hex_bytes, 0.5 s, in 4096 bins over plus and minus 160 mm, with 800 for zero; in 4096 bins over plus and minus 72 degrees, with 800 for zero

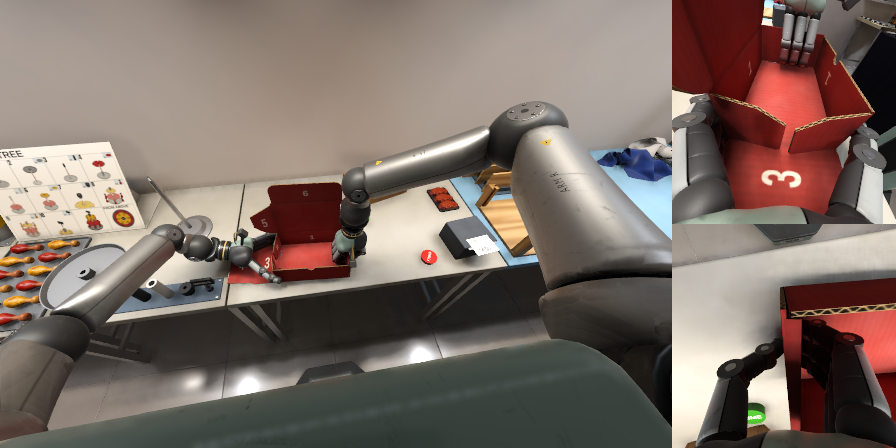R 41 640 364, -3 100 0, -100 -3 -8, 4, tips 0 -6 141, 23 16 145, 0 16 145, -23 16 145. L -177 627 361, 94 32 7, 10 -7 -99, 126, tips 0 85 139, 23 -78 145, 0 -76 146, -23 -76 145. Base. Head -9 52. Camera 666, 0 79 62, 100 0 0

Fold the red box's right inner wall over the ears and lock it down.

7FC7E97C47B27FB802FEE8007FD8108007F47FD8007F27FE8007EE8008017FE8038008008000118008008008008008008008008008007FA7FB800800800800800
